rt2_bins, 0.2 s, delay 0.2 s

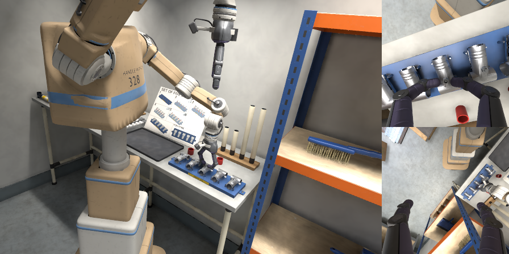R 364 -189 541, 0 0 -100, 0 100 0, 126, tips 0 -74 146, 0 74 147. L 403 137 50, -1 -1 -100, -67 75 0, 17, tips 0 17 130, 0 -16 130. Base. Camera 324 -867 670, -2 92 -39, 99 6 10

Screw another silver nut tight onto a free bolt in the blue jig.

0 128 128 128 128 128 128 0 128 128 128 128 128 128 128 128 127 128 128 189 221 128 128 128 128 128 128 128 128 128
